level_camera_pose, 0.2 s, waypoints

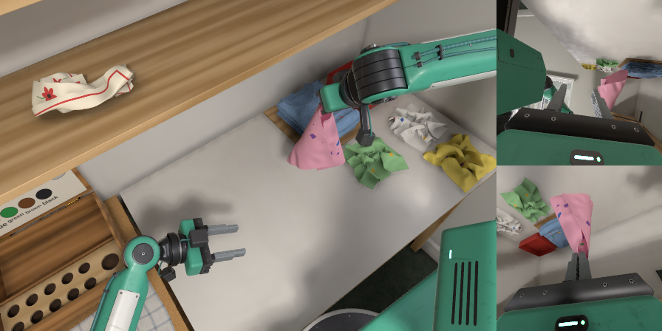R 146 549 543, -18 83 53, -96 -2 -29, 3. L -76 730 312, 89 37 27, -29 1 96, 50. Base. Camera 938, -5 81 58, 100 7 0
R537637386482583553404498471003 L481683328589537527471501596050 B500500500

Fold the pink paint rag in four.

R537638388491584554401499486000 L481682328
